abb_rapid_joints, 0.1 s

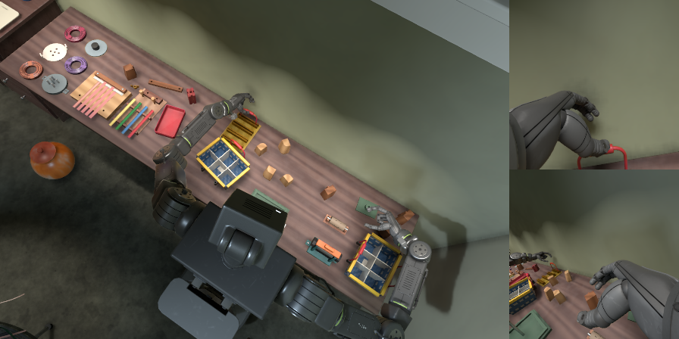R joints 9 64 -10 87 124 -64 -10, 471 -330 262, -21 79 -57, 97 26 0, 46, tips 13 10 105, 20 69 106, 5 69 106, -8 34 55, -18 33 50. L joints 32 37 -28 59 94 -21 -14, 673 320 148, 42 -54 -73, -91 -24 -34, 40, tips 13 -13 104, 20 -66 105, 5 -66 105, -9 -33 56, -18 -33 50. Torso joints 846. Base. Camera -28 -17 1370, 35 12 -93, 54 -84 10
T_ROB_R: MoveAbsJ [9.4,63.5,-10.0,86.8,124.0,-63.9,-9.9], vmax, fine, tool0;
T_ROB_R: g_MoveTo 46.0;
T_ROB_R: Set_thumb [12.6,10.0,104.6];
T_ROB_R: Set_index [19.7,68.5,105.6];
T_ROB_R: Set_middle [5.0,68.6,105.5];
T_ROB_R: Set_ring [-8.5,34.1,55.3];
T_ROB_R: Set_little [-18.4,33.1,49.9];
T_ROB_L: MoveAbsJ [31.5,37.3,-28.0,59.5,94.0,-21.0,-13.9], vmax, fine, tool0;
T_ROB_L: g_MoveTo 40.2;
T_ROB_L: Set_thumb [12.7,-13.1,104.4];
T_ROB_L: Set_index [20.0,-65.8,105.3];
T_ROB_L: Set_middle [4.9,-66.1,105.4];
T_ROB_L: Set_ring [-8.7,-33.5,55.7];
T_ROB_L: Set_little [-18.2,-33.2,49.9];
Set_torso [846.4];
Set_base [0.0,0.0,0.0];

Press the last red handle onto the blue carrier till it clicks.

T_ROB_R: MoveAbsJ [9.5,63.5,-10.0,86.7,124.0,-64.0,-9.8], vmax, fine, tool0;
T_ROB_R: g_MoveTo 46.5;
T_ROB_R: Set_thumb [12.6,9.4,104.5];
T_ROB_R: Set_index [19.7,68.7,105.6];
T_ROB_R: Set_ring [-8.5,34.2,54.7];
T_ROB_R: Set_little [-17.9,33.2,49.1];
T_ROB_L: MoveAbsJ [31.3,36.7,-28.5,59.1,92.5,-18.7,-13.4], vmax, fine, tool0;
T_ROB_L: g_MoveTo 40.4;
T_ROB_L: Set_thumb [13.3,-12.7,104.3];
T_ROB_L: Set_index [20.6,-66.5,105.6];
T_ROB_L: Set_middle [4.8,-66.1,105.5];
T_ROB_L: Set_ring [-8.7,-33.4,55.6];
T_ROB_L: Set_little [-17.5,-33.3,49.2];
